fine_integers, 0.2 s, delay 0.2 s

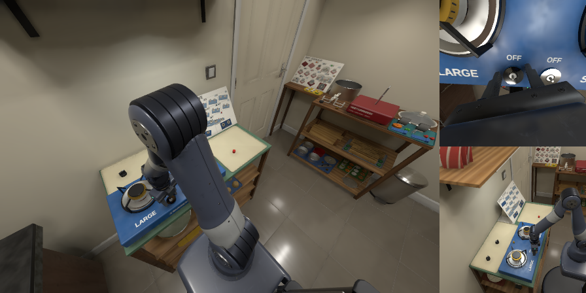R 387 77 84, 0 0 -100, 35 -94 0, 53. Base. Camera 3 101 729, 54 -46 -71, -64 -76 0
38693,7732,8401,-30905,-5577,-17,5279,0,0,0

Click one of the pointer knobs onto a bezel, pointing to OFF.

39505,8129,11543,-31015,-4965,-16,5279,-3,-20,-1
